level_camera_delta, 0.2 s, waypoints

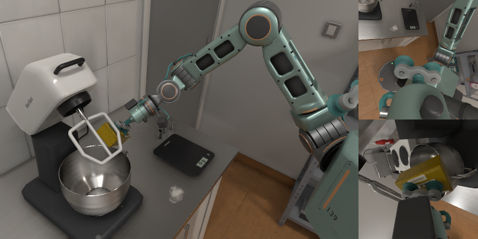R -124 514 647, -73 54 -41, 29 80 53, 0. L 267 170 339, -8 73 68, 81 -35 47, 40. Camera 785, 7 57 82, 99 -12 0

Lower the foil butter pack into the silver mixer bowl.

R461547450504504494500 L500500499500500500500
